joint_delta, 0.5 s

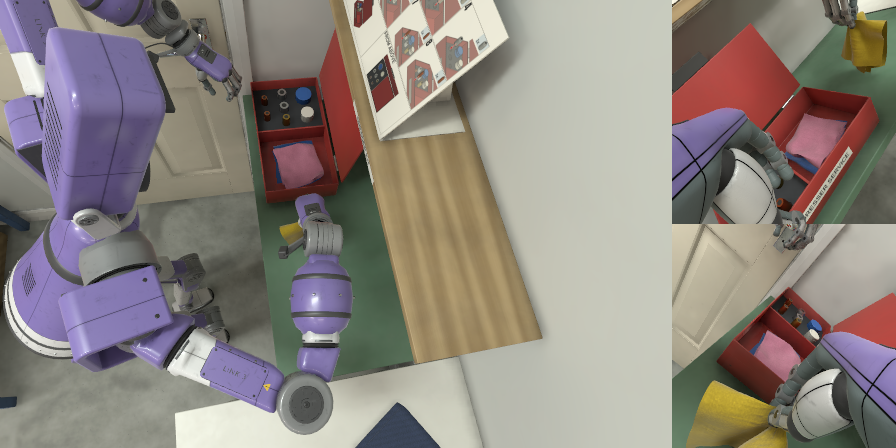R joints 104 55 -78 120 90 -54 -17, 445 -74 174, 10 4 -99, 21 98 6, 0, tips 19 47 123, 22 58 127, 6 48 125, -13 47 122. L joints 25 140 -34 126 23 24 75, 377 331 213, 4 -3 -100, -75 65 -5, 31, tips 15 -24 124, 21 -69 125, 4 -70 125, -13 -70 122. Torso joints 421. Base. Camera 259 -389 1113, 24 28 -93, 89 -43 11

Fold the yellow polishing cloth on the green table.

R458630527524597495343500t502535479i498473487m499491495 L500501500500500500500501t500500500i500500500m500501500r500501500 B500500500
